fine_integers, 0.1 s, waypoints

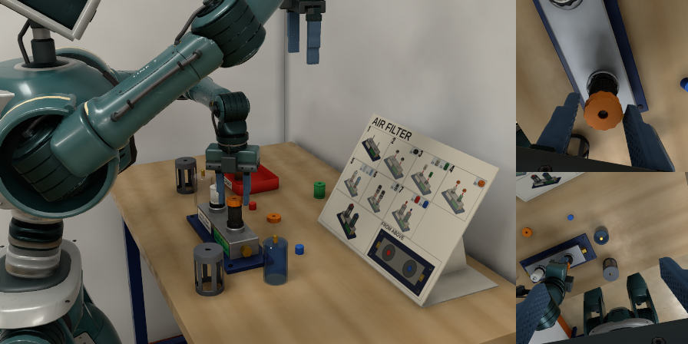R 479 -26 477, 0 0 -100, 0 -100 0, 110. L 371 127 133, 0 0 -100, 92 -39 0, 45. Base. Camera 156 -1096 674, 20 91 -36, 98 -22 -1
47925,-2641,47733,31412,5,4,11000,37116,12672,13266,-26122,-17358,-13,4458,0,0,0

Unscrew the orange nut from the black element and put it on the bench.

47956,-2664,47669,31416,-1,2,11000,37142,12585,13271,-28281,-13596,-14,4458,27,24,2
